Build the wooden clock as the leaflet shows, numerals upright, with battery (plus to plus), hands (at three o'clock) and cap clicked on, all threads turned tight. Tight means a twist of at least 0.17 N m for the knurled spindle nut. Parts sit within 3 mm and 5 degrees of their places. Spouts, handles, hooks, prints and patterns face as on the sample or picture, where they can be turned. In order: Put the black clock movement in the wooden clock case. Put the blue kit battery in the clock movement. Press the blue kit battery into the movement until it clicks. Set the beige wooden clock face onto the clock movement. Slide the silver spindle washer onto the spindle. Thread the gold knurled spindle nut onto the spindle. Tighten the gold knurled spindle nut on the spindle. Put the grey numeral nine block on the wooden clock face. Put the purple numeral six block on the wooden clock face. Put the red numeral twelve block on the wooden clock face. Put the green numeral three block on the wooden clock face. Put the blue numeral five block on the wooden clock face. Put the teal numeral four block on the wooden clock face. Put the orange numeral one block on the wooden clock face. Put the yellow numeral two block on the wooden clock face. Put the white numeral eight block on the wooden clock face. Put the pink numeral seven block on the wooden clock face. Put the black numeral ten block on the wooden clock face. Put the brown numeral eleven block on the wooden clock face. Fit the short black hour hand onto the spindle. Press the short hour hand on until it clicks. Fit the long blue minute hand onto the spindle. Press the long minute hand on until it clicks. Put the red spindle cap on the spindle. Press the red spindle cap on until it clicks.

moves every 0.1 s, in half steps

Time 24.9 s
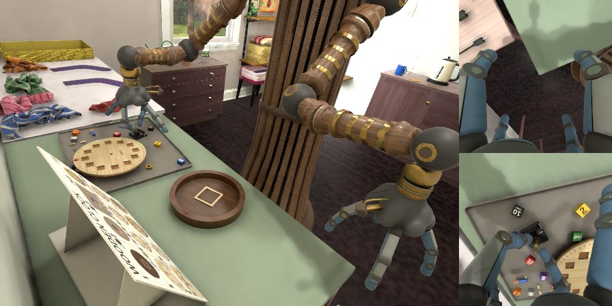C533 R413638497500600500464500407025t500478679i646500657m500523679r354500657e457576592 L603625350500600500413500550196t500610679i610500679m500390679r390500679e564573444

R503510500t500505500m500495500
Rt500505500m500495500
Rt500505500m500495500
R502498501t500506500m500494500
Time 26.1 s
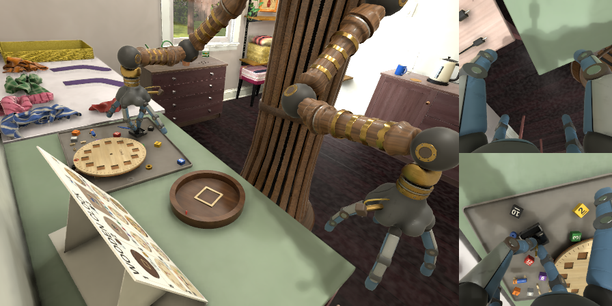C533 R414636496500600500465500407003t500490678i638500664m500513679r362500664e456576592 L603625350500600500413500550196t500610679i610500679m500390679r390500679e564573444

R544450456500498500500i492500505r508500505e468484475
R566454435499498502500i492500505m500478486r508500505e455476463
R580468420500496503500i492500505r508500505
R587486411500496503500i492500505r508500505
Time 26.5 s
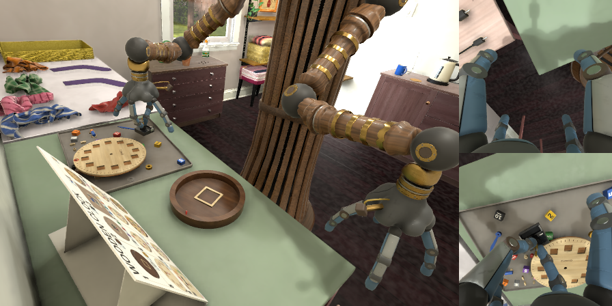C533 R427627483498600500466499406003t500490678i628500670m500513679r371500670e449573584 L603625350500600500413500550196t500610679i610500679m500390679r390500679e564573444

R590496408499496502500i492500505r508500505
R586498415499496502500i491500504r509500504
R560498443i492500504r508500504
R535498469499500502500
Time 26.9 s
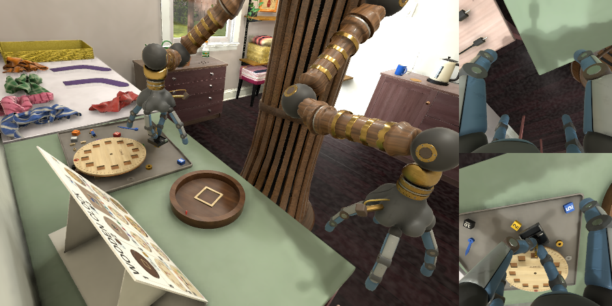C533 R444626465497600500468499405003t500490678i618500676m500513679r382500676e449577567 L603626349500600500413500550196t500610679i610500679m500390679r390500679e564573444

R522498482
R519498482497498500500e493498479
R520498480e486490479
R522498479e518518474
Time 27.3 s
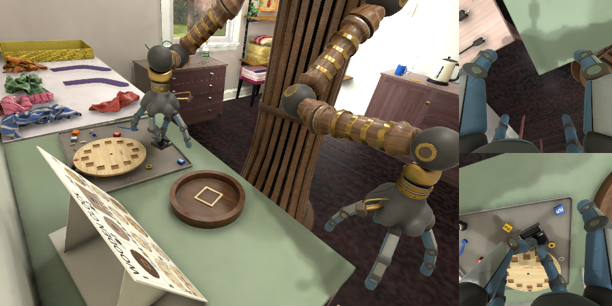C533 R448626460496600499469498405003t500490678i616500677m500513679r384500677e447576563 L603625350500600500413500550196t500610679i610500679m500390679r390500679e564573445

R521498483e563556468
R516500492e556548477
R508498499499500502500e520518490
Re502502497
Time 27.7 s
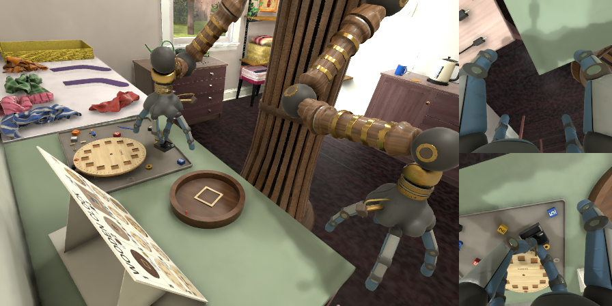C533 R451626458496600499469497405002t500490678i616500677m500513679r384500677e457585559 L603626350500600500413500550196t500610679i610500679m500390679r390500679e564573444

hold
hold
R502500501
hold
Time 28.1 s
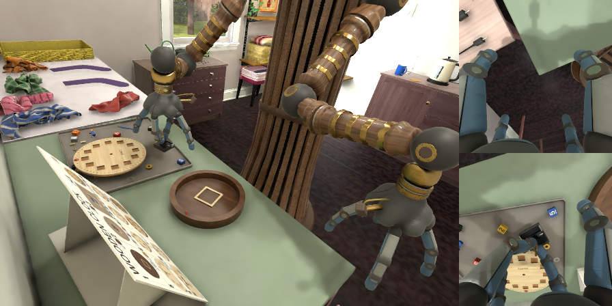C533 R451627458496600498469497405002t500490678i616500677m500513679r384500677e457585559 L603625350500600500413500550196t500610679i610500679m500390679r390500679e564573444

hold
R502498501
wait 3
R503500502
R506502505
R509502507497500500500
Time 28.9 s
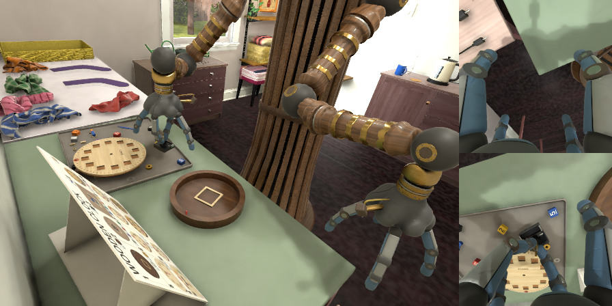C533 R451627458496600498469497405002t500490678i616500677m500513679r384500677e457585560 L603625350500600500413500550196t500610679i610500679m500390679r390500679e564573444

R513504510496502502500e520514510
R516506512496504502500e527518511
R522506514496504499500e530518513
R525506514496504499500e535520517
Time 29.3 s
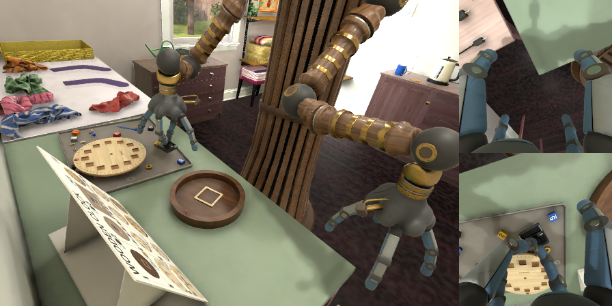C533 R454629460496600495467494406002t500490678i616500677m500513679r384500677e463589563 L603625350500600500413500550196t500610679i610500679m500390679r390500679e564573444

R526506512494504501500e539522518
R529504512492506501500e542524518
R531502509492506501500e545524517
R532498507492508501500e547522511
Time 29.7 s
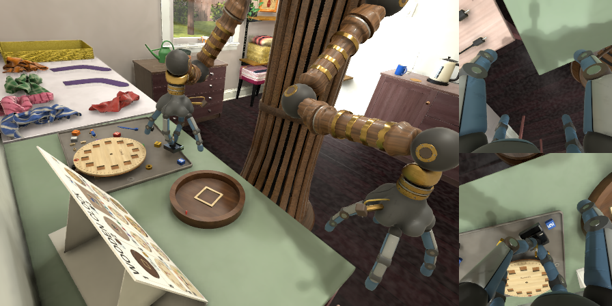C533 R460630462495599489463488408002t500490678i616500677m500513679r384500677e473594568 L603625350500600500413500550196t500610679i610500679m500390679r390500679e564573444

R535494504492508501500e551522509
R536488503490508500500e552524505
R535482497490510500500e554524499
R535474491489512501500e557522491
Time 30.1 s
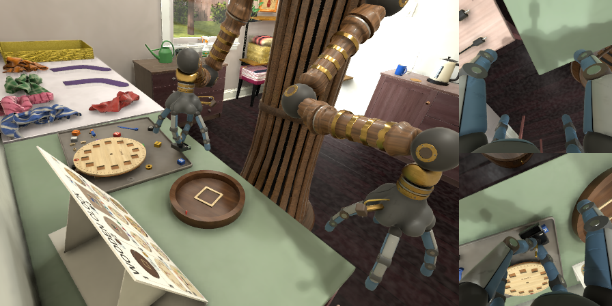C533 R468627462493598481457480412002t500490678i616500677m500513679r384500677e485599571 L603626350500600500413500550196t500610679i610500679m500390679r390500679e564573444

R535464487488514503500e562522482
R529456485488514503500e561524474
R521456483490512503500e555522465
R514462485492510504500e550518463
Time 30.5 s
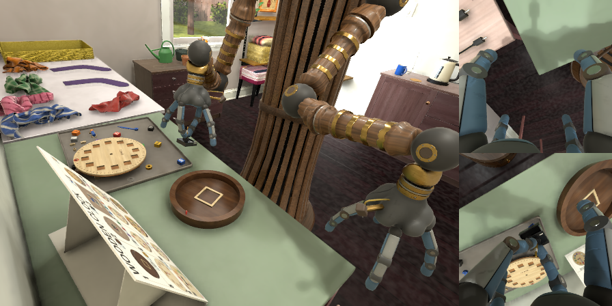C533 R473619458489596473448472419002t500490678i616500677m500513679r384500677e497603566 L603626350500600500413500550196t500610679i610500679m500390679r390500679e564573444

R510468487493510502500e543514468
R506472492494508501500e536510470
R504478495496506502500e530508475
R504484495e520508480
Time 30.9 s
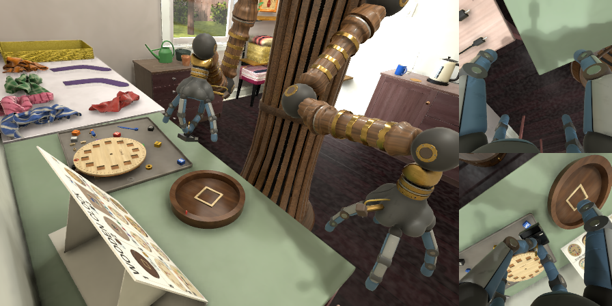C533 R475612456486594470444467424002t500490678i616500677m500513679r384500677e505605561 L603626349500600500413500550196t500610679i610500679m500390679r390500679e564573444

R502490497499502502500e515504487
Re511502493
R500498503
hold
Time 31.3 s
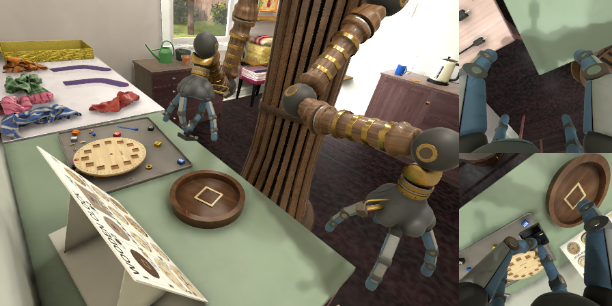C533 R475611455485594469443467425002t500490678i616500677m500513679r384500677e506606559 L603626349500600500413500550196t500610679i610500679m500390679r390500679e564573444

hold
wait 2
R503500502
R504502501
R506504499e508502496
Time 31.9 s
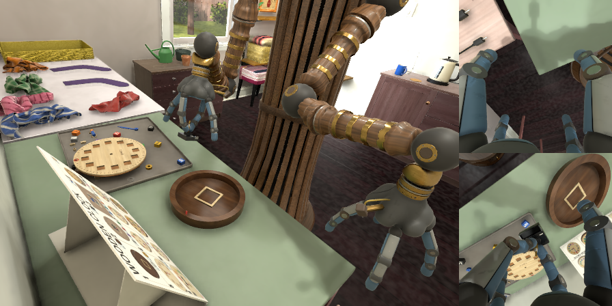C533 R475612455485594469443467425002t500490678i616500677m500513679r384500677e506605559 L603626350500600500413500550196t500610679i610500679m500390679r390500679e564573444

R508504499e510502497
R511506499e510502497
R513508500502498501500e510502497
R517510498e511504496
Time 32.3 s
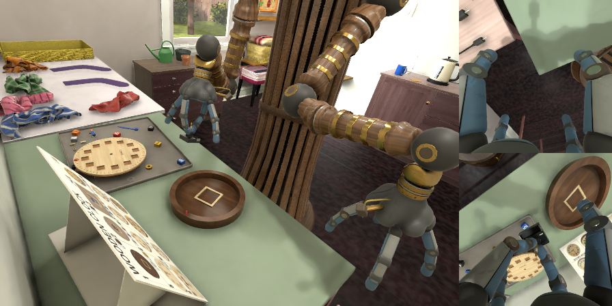C533 R477613455485594470444467424002t500490678i616500677m500513679r384500677e507606560 L603626350500600500413500550196t500610679i610500679m500390679r390500679e564573444

R518512496500498500500e514504495
R519514495502496501500e515502494
R521514493e517502491
R523514490503498500500e520502488
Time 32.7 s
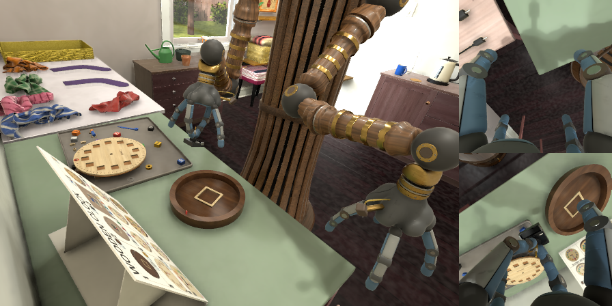C533 R481617453485594470446467423002t500490678i616500677m500513679r384500677e510606560 L603625349500600500413500550196t500610679i610500679m500390679r390500679e564573444

R524512488503496500500e521502483
R525512487e522502484
R525512487502496501500m500477485e524504483
R527510485503494502500e522504479
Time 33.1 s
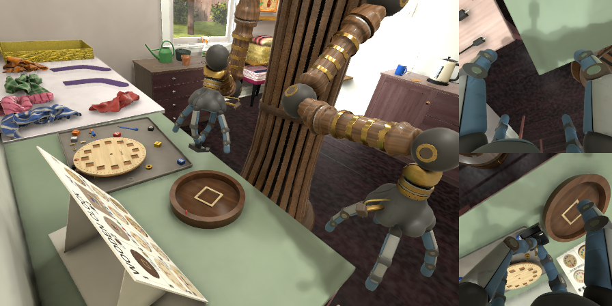C533 R486620450486595472448468421002t500490678i616500677m500513679r384500677e514607557 L603626349500600500413500550196t500610679i610500679m500390679r390500679e564573444

R526508482503494500500e521502476
R525508481503496500500e522502474
R523508480502496501500e521502473
R523504477502496501500e519500472
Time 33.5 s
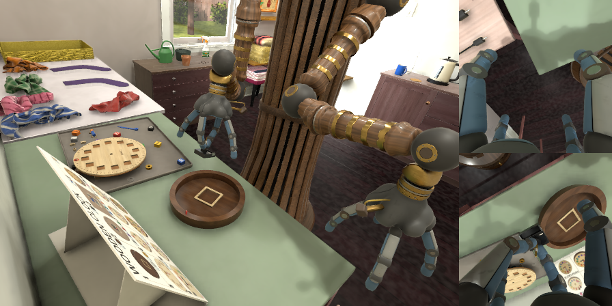C533 R492622445486595473452470418002t500490678i616500677m500513679r384500677e519607553 L603626349500600500413500550196t500610679i610500679m500390679r390500679e564573444

R522504479504494501500e517498468
R520502478504494501500e513500467
R517500475502494501500e510500467
R515498474502494501500
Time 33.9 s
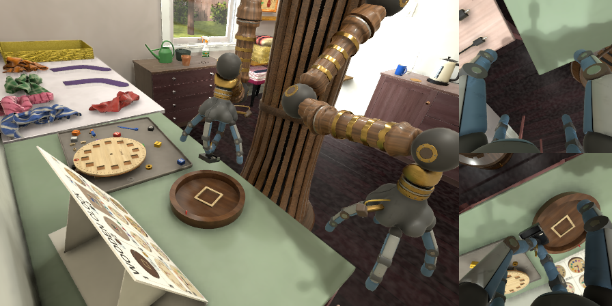C533 R496623440486596475456472415002t500490678i616500677m500513679r384500677e522607546 L603626349500600500413500550196t500610679i610500679m500390679r390500679e564573444

R511498476502496501500
R514498475502494501500
R511496476502494501500
R506496477503494502500e496496466
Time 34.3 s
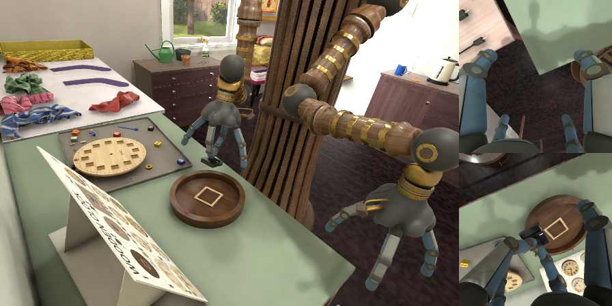C533 R499622434486596476459473413002t500490678i616500677m500513679r384500677e523607540 L603626349500600500413500550196t500610679i610500679m500390679r390500679e564573444

R503496477503494502500e490494467
R498496473503494502500e485494463
R498494470503492502500e482494461
R495494474503492502500e483494464
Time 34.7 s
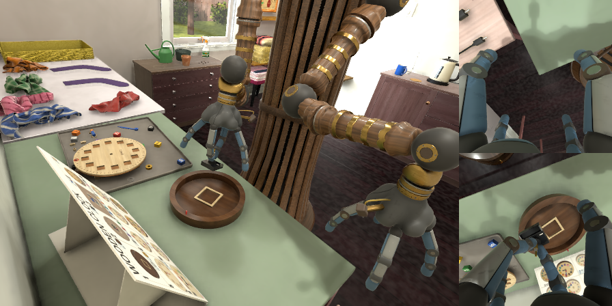C533 R499622428486597478464474410002t500490678i616500677m500513679r384500677e521606534 L603626350500600500413500550196t500610679i610500679m500390679r390500679e564573444

R493496479502494501500e484494472
R495498484502496501500e483494476
R491496485502496501500e482492478
R490496487502494501500e480492480
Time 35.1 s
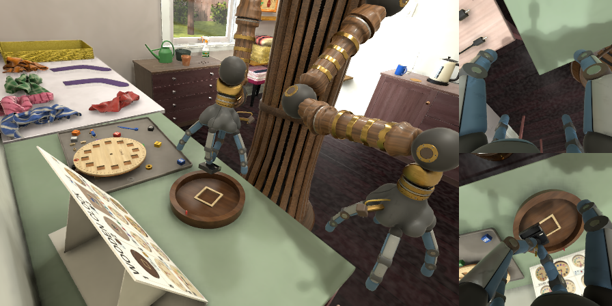C533 R497621424485597480468476409002t500490678i616500677m500513679r384500677e518604529 L603626349500600500413500550196t500610679i610500679m500390679r390500679e564573444

R487498487e479494481
R486500489502496501500e478494483
R486500492502496501500e479494484
R486500492502496501500e480494487
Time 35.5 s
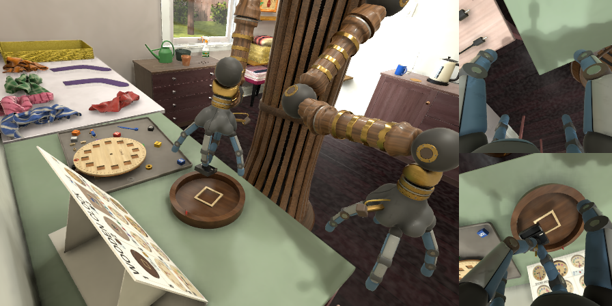C533 R494622421485597481471477407002t500490678i616500677m500513679r384500677e513603526 L603626349500600500413500550196t500610679i610500679m500390679r390500679e564573444

R486500495502496501500e479494488
R485502496502496501500e479496491
R484502498e479496491
R484502498500498500500e479496494
